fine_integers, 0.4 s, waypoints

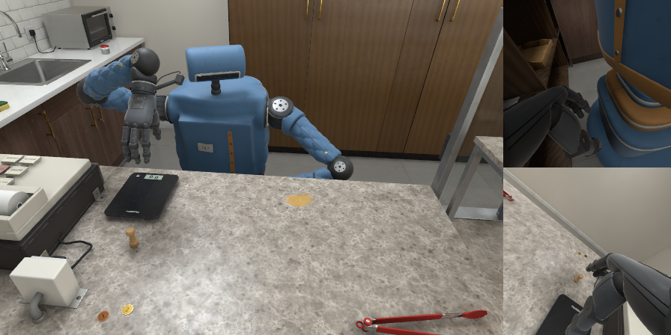R 597 -84 1120, 0 0 -100, 100 0 0, 96, tips 17 -13 122, 29 106 124, 6 107 125, -18 107 121. L 239 117 599, -42 9 -90, -15 98 16, 51, tips 17 -13 124, 27 -81 125, 6 -81 124, -13 -40 66. Camera 1308 267 1552, -82 -9 -56, -11 99 0
59667,-8424,111967,-22206,-22220,39,9600,1682,-1268,12194,2905,10594,12350,560,10698,12462,-1797,10677,12109,23865,11688,59850,2486,-26991,-1817,5111,1701,-1308,12350,2662,-8061,12464,560,-8079,12415,-1311,-4026,6642

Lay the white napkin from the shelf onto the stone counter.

59669,-8455,111939,-22206,-22220,21,9600,1682,-1267,12195,2905,10594,12350,560,10698,12462,-1797,10676,12109,35624,4251,57597,5255,-29627,-1342,5128,1707,-1279,12352,2645,-8080,12465,560,-8095,12418,-1310,-4023,6575
